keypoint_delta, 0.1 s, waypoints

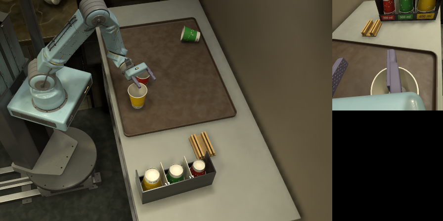R -48 1335 1078, 58 21 -79, -81 -2 -59, 70. Base. Camera 2335, 4 82 58, 100 -5 0

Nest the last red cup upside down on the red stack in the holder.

R458529598511515526523516511 B499499500
